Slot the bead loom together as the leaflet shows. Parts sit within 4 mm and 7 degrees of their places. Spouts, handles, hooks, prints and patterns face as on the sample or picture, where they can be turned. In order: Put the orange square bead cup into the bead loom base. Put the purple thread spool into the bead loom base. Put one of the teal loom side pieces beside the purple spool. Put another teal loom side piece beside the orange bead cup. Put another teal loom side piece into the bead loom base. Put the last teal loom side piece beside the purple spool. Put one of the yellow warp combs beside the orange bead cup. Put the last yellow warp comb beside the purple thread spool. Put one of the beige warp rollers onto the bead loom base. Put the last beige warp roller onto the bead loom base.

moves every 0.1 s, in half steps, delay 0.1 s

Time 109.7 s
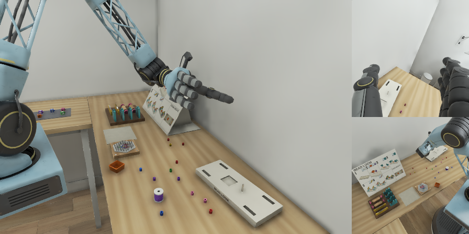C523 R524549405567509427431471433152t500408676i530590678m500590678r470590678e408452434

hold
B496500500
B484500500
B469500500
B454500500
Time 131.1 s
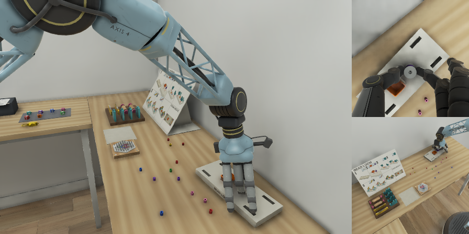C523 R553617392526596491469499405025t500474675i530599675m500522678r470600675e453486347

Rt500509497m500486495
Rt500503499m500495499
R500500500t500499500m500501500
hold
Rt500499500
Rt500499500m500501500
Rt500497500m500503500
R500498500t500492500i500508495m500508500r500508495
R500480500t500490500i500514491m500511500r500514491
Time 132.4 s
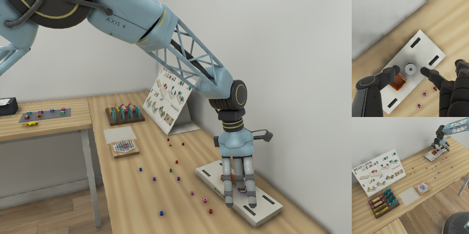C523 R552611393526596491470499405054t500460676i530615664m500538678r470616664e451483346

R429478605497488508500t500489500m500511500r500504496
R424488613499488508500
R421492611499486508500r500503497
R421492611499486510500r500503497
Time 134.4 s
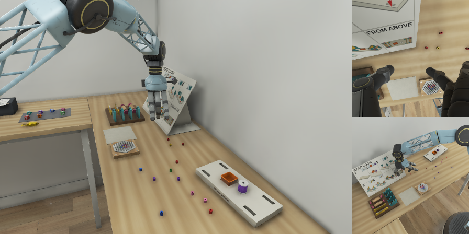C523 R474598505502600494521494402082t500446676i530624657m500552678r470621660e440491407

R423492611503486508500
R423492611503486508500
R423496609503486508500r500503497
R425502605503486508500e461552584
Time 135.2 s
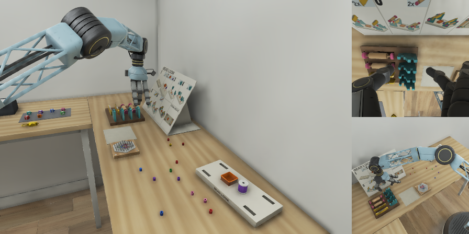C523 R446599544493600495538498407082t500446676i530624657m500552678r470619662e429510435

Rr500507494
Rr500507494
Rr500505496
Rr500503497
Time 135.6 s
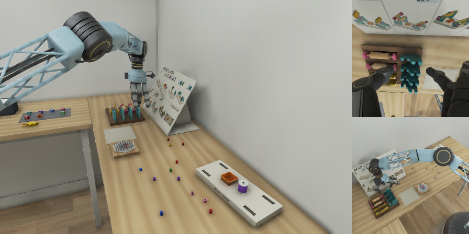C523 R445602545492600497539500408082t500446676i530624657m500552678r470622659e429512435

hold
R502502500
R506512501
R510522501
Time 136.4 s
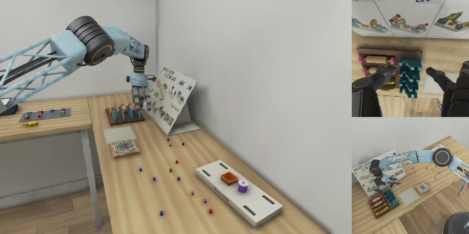C523 R448607545492600497539500408082t500446676i530624657m500552678r470625657e431515436

R500532498
R500526500
R500516500
hold
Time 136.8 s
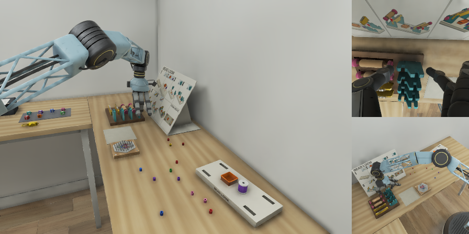C523 R448614545492600497539500408082t500446676i530624657m500552678r470625657e432519437

hold
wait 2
R500502500t500502500m500498500
R500504500t500505500m500495500
hold
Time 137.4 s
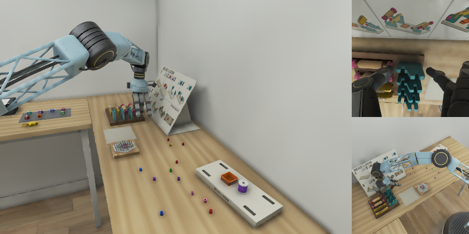C523 R448615545492600497539500408082t500446676i530624657m500551678r470625657e432519437

R500502500t500505500m500495500
Rt500505500m500495500
Rt500505500m500495500
Rt500505500m500495500
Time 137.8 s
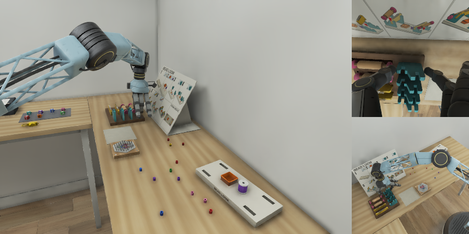C523 R448615545492600497539500408071t500451676i530624657m500545678r470625657e432519437

R500498498t500501500m500499500
R500486498t500508499i500498501m500487498r500496503
R500472498498502500500t500517497i500495504m500474494r500493506
R503460494498506500500t500524495i500493506m500465490r500493506
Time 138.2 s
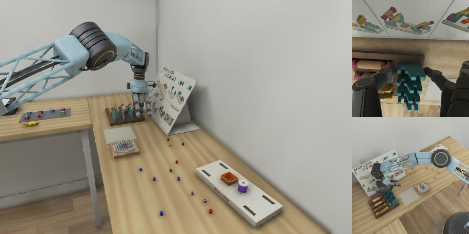C523 R448615545492600497539500408066t500453676i530623658m500543678r470624658e432519437

R511458483500512500500i500492506m500467491r500492506
R532460451500526498500t500525495i500492506m500465490r500492506e514444455
R551466419498542496500i500492506r500492506
R565474398496552496500i500492505r500492505
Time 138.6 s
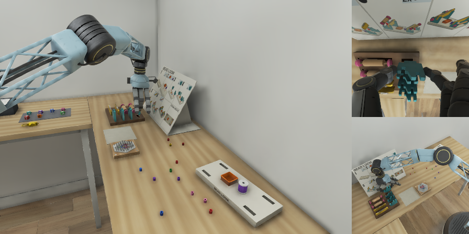C523 R450607541492600497531500405063t500455676i530614665m500542678r470614665e433512432

R569482390496556496500i500492505r500492505
R572486387498558496500t500524495i500492505r500492505
R570486387498560496500i500492504r500492505e513434419
R571486389498560498500e506440425
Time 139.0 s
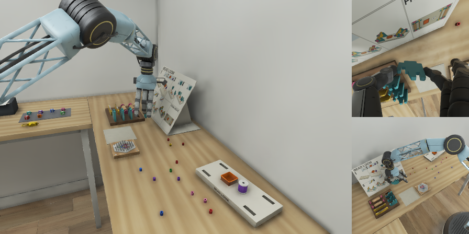C523 R464603520495600498492498400063t500455676i530605672m500542678r470605672e438497415

R569488392498558498500e506450429
R565488398498554498500i500495502r500498501e521470422
R564488402498552498500e535486417
R560490410498548498500e528486425
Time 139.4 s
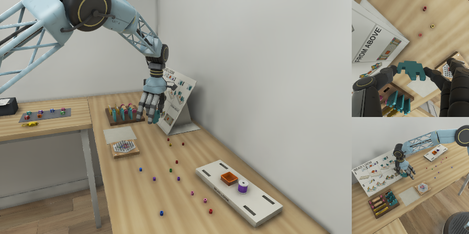C523 R479600496497600500449498414063t500455676i530597675m500542678r470599675e443486395

R559492413498546498500
R560492410498550498500
R570492402500556496500
R577490393500558496500
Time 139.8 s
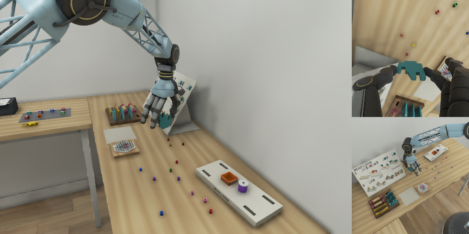C523 R490599480498600500426498433063t500455676i530595676m500542678r470598675e444483385

R577490393500558498500
R579492395500556498500
R581496395500554498500
R581494395502550498500
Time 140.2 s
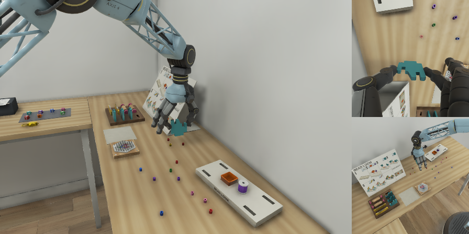C523 R508597456500600501404501473063t500455676i530595676m500542678r470598675e443477372

R581496395502550498500
R583496396502550498500
R583498398502550498500e525520438
R586500400502550498500e541538412
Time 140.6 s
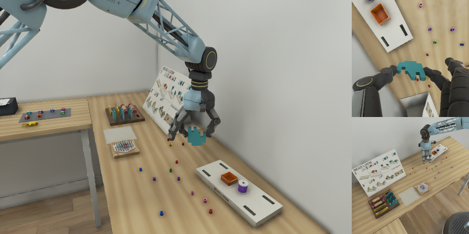C523 R524596435502600502400502509063t500455676i530595676m500542678r470598675e446478362

R589500396502552498500e546550404
R589498398504552498500e536542425
R586500402504550498500e528542435
R586500402504546498500e526540448
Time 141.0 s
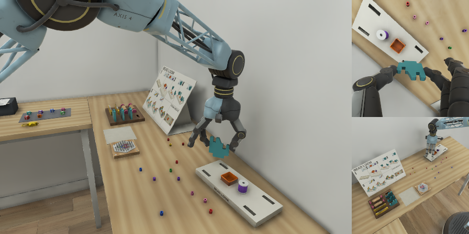C523 R540596417504600503408502540063t500455676i530595676m500542678r470598675e453485348

R588504400502544498500
R586508402502544498500
R582516409504544498500e531552465
R575532417504544498500e531558465
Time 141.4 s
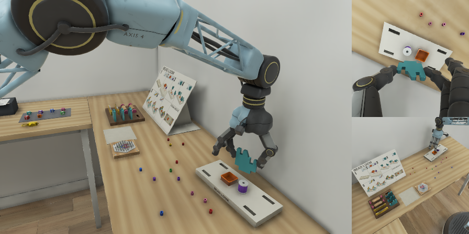C523 R560597395506600504429502570063t500455676i530595676m500542678r470598675e459496338

R562546430504542498500
R537548461502528498500
R517540484
R506524497
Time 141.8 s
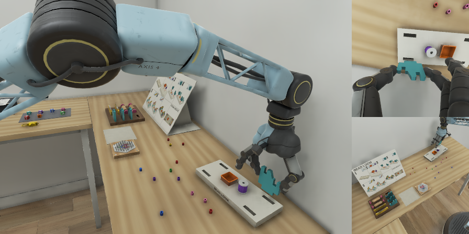C523 R571606383507600505448500585063t500455676i530595676m500542678r470598675e464505335

hold
hold
hold
hold
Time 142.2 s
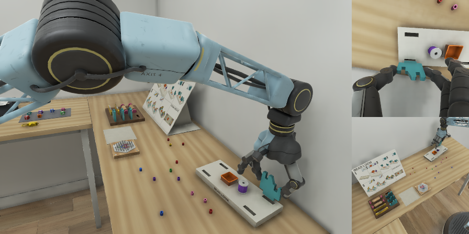C523 R571608383508600505448500585063t500455676i530595676m500542678r470598675e464506335

R500508498
R500514498
R500518498
R500514500
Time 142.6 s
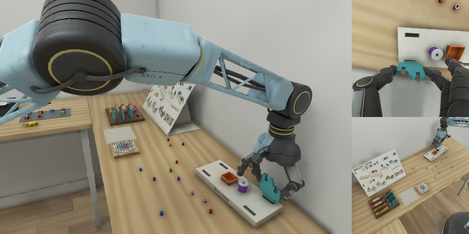C523 R571610382508600504447500585063t500455676i530595676m500542678r470598675e465507335

R500512500
R500510500
R500514500
R498516500
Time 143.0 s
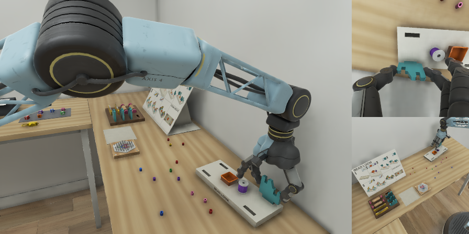C523 R571612382508600504447500585063t500455676i530595676m500542678r470598675e465507335

R498516500
R500518500
R500522500
R500524500
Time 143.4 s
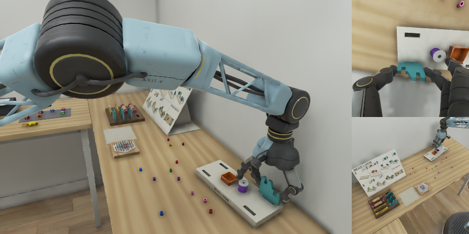C523 R571613382508600505447501585063t500455675i530595676m500542677r470598675e465508335

R498524500
R498526500
hold
hold
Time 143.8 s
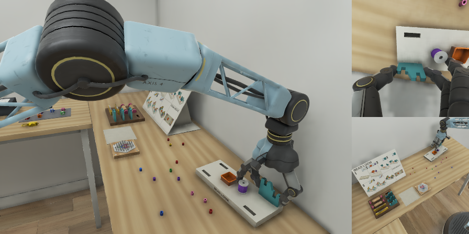C523 R571614382509600505447501585063t500455675i530595676m500542677r470598675e466509335

hold
R498510500t500512498m500482497
R498502500t500499500m500499500
R498500500m500500501
R498500500500500500500m500500501
Rt500499500m500499500
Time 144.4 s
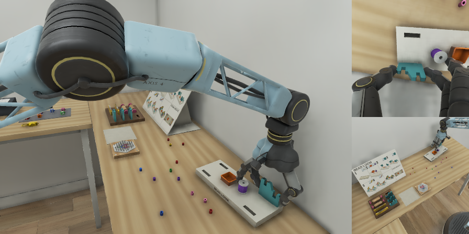C523 R571614382508600505447500585067t500453675i530595676m500544678r470598675e465508334

Rm500500499
Rt500495500i500502499m500504499r500502499
R500498500t500491500i500515492m500509500r500514492
R500480500t500492500i500517491r500516490
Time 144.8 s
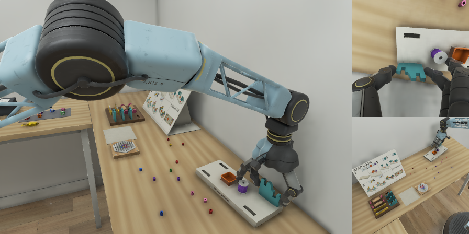C523 R571614382508600505447500585072t500451675i530596675m500546678r470600675e465508334

R500460502t500496500i500516490m500504500r500514491
R494440505i500515489m500501500r500511492
R485436511500500498500i500513490r500510492
R459448538502502498500t500501500
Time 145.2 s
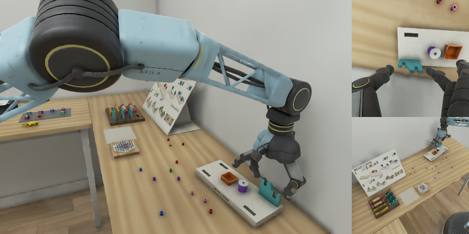C523 R570604383509600505447501585083t500445676i530620661m500552678r470620662e463503334

R430464568502502498500r500505496
R411482590502502498500i500502498
R406490595502502496500r500502498
R404496593502502496500
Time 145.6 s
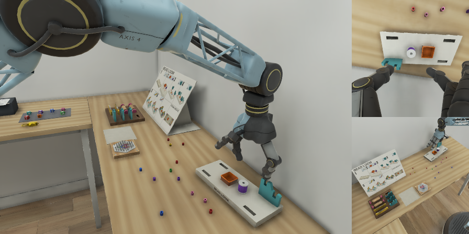C523 R557599397511599506449501586083t500446676i530624657m500552678r470623659e457492336

R404498591502502498500r500503497
R404498593502502498500
R404498593504502498500
R404496593504502498500
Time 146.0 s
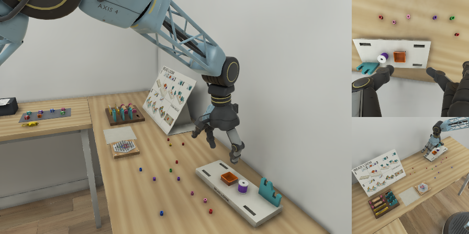C523 R537599415515599506450502587083t500446676i530624657m500552678r470622659e449480343

R404496593502502498500
R404498593502502498500
R404498593504502498500
R404496591504502498500
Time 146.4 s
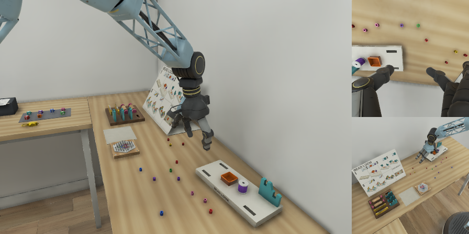C523 R517598434517598508452502588083t500446676i530624657m500552678r470622659e441472353

R404498593502502498500
R404498595502502498500
R404498593502502498500
R404496591502502498500
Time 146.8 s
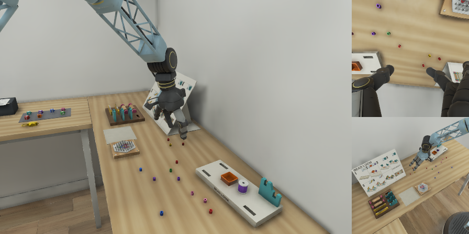C523 R498598453520598509454501589083t500446676i530624657m500552678r470622659e433466365

R404496593502502498500
R404496593504502498500
R404498591504502498500
R404498591502502496500
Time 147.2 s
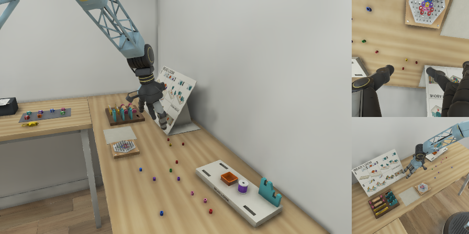C523 R479597471522597510455501590083t500446676i530624657m500552678r470622659e425462378

R404498595502502496500
R404498595
R406498591504502498500
R406496591504502496500
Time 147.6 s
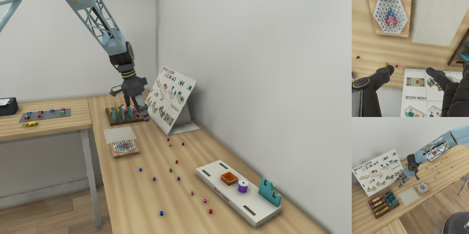C523 R457597492525596511457501590083t500446676i530624657m500552678r470622659e415462395

R402496593e467510561
R402496593504500496500e469516563
R407500588504502496500
R417498580
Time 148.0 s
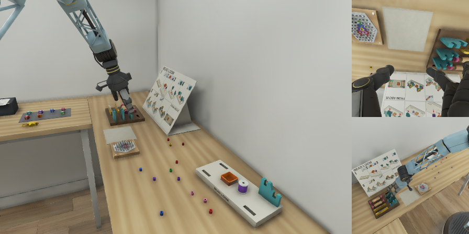C523 R438596511528595512458500591083t500446676i530624657m500552678r470622659e408465408

R429498566
R441498557502500498500e464512547
R443504555504502498500e444506551
R441508557e430504554
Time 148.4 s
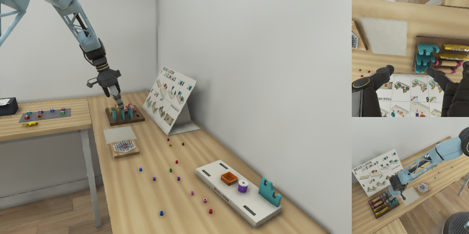C523 R424596524530595513459500591083t500446676i530624657m500552678r470623659e400467418

R446514551502502498500e430508554
R461522536e440510545
R478530520502500498500e453508534
R493522507e473504518
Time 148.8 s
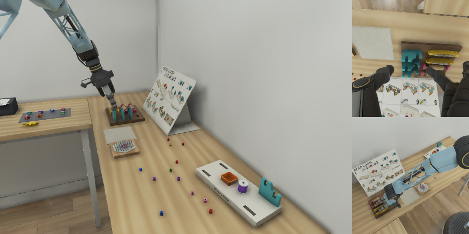C523 R416601532531594513460500592083t500446676i530624657m500552678r470623659e388469428

hold
R500500500
hold
hold
R502518500e491506511
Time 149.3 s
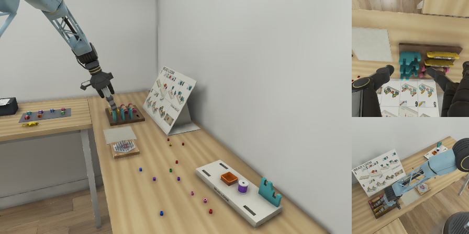C523 R416602532531594514460500592083t500446676i530624657m500552678r470623659e387469428

R502536502500502498500e482514522
R500550502e478518528
R500546502e480518526
R502540500e482516524
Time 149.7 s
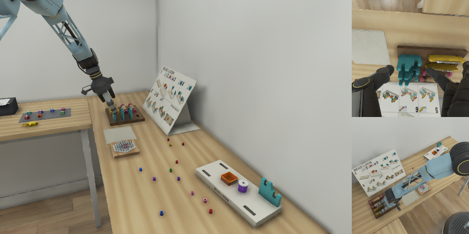C523 R416609533532594513461500592083t500446676i530624657m500552678r470623659e384472432

R502536500e486514519
R498522500
hold
hold
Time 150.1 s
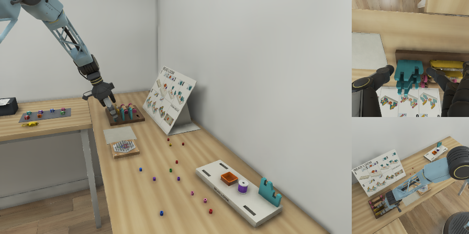C523 R416615533532594513461500592083t500446676i530624657m500552678r470623659e381475436

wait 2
R502502500t500504500m500496500r500502498
R502504500t500505500m500495500
Rt500505500m500495500
Rt500505500m500495500
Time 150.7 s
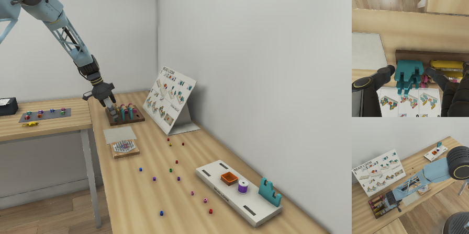C523 R416616533532594513461500592076t500449676i530624657m500549678r470622660e381475436

Rt500505500m500495500
Rt500505500m500495500
Rt500505500m500495500
R500496500t500503500i500500501m500494500
R500486500t500512498i500496504m500481496r500499500
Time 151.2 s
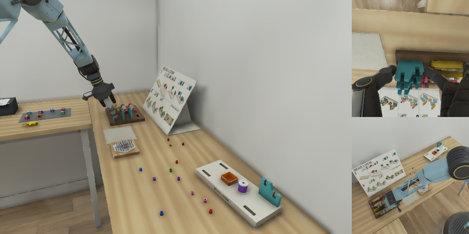C523 R416616533532594513461500592067t500454676i530624657m500544678r470621660e381475436

R500472498t500520496i500493506m500469492r500496503
R503458490502498500500t500523495i500493506m500466490r500493505
R512450477502496502500t500525495i500492506m500465490r500495504
R538454451500496502500i500492506r500497502
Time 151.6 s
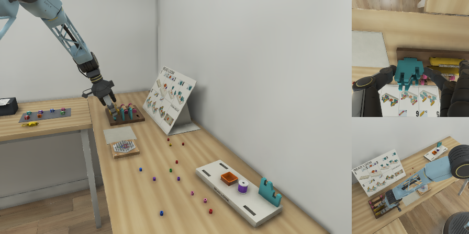C523 R416611532532594514460500592063t500455675i530619662m500542678r470613667e381472434

R568462428500496500500i500492506r500499501
R591474412500496500500i500492505
R598482405498496500500i500492505r500497502
R602490405498496500500i500492505r500498501
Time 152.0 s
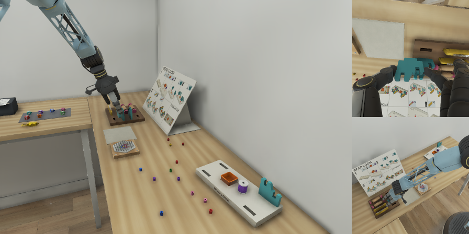C523 R428603519531594516457499590063t500455675i530609669m500542678r470610669e386464422

R602494407500496500500i500492504
R602494407r500498501
R604492407498498500500i500496502r500496502
R604494407498496500500i500495502r500496502
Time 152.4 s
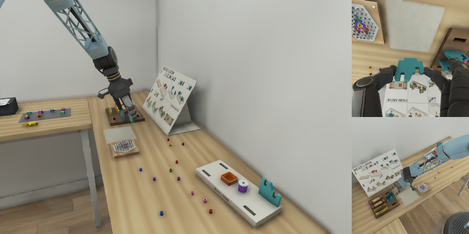C523 R448601500531594517455499589063t500455675i530599674m500542678r470607671e395459409

R604494409r500496502
R604496409500496500500r500496502
R607498410r500496502
R607500412500498500500
